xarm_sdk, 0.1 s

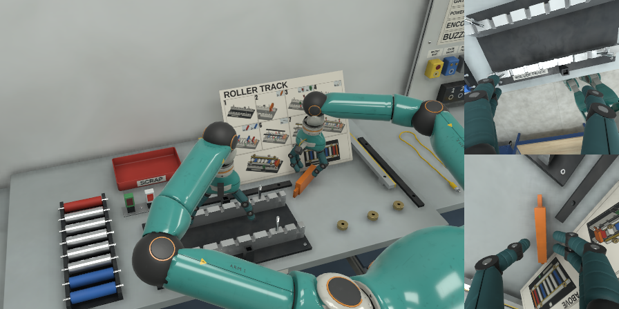R 606 -107 65, 0 0 -100, 89 47 0, 36, tips 0 -27 145, 12 26 146, -12 26 146. L 460 267 173, 1 0 -100, -44 -90 -1, 126, tips 0 75 145, 12 -74 147, -12 -74 147. Base. Camera -265 631 1003, 69 -38 -62, -48 -88 0
right.set_servo_cartesian([606.0, -106.6, 65.0, 180.0, -0.1, 117.7])
right.set_gripper_position(241)
right.move_thumb(0.0, -27.3, 145.1)
right.move_index(11.5, 25.6, 146.4)
right.move_middle(-11.5, 25.6, 146.4)
left.set_servo_cartesian([459.7, 266.6, 172.8, -179.7, -0.2, -26.1])
left.set_gripper_position(850)
left.move_thumb(0.0, 75.1, 145.4)
left.move_index(11.5, -74.1, 146.5)
left.move_middle(-11.5, -74.1, 146.5)
base.move(0.0, 0.0, 0.0)

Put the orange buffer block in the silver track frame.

right.set_servo_cartesian([606.3, -107.0, 48.3, 179.9, -0.1, 117.7])
right.set_gripper_position(244)
right.move_thumb(0.0, -27.6, 145.1)
right.move_index(11.5, 26.0, 146.5)
right.move_middle(-11.5, 26.0, 146.5)
left.set_servo_cartesian([459.7, 266.7, 172.9, -179.7, -0.2, -26.1])
